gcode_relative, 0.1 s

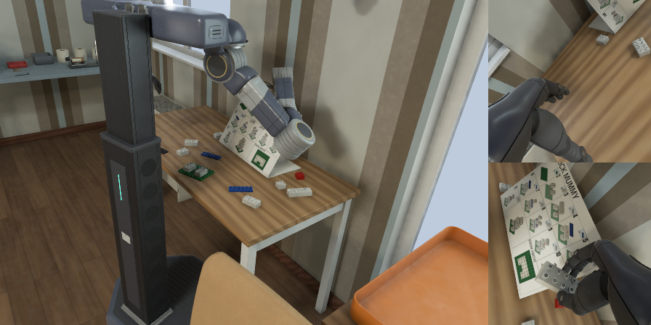R 420 -196 256, 0 -1 -100, 89 45 0, 26, tips 15 25 124, 24 66 126, 7 67 125, -10 42 56, -22 42 51. L 400 583 203, 0 0 -100, -83 56 0, 96, tips 15 12 123, 21 -106 124, 4 -106 125, -13 -107 122, -28 -104 102. Base. Camera -724 -900 765, 71 53 -46, 62 -78 6

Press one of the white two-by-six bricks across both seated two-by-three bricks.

T1 G91 G1 X-7.5 Y25.0 Z-6.4 A0.1 B0.1 C-1.4 S11.3
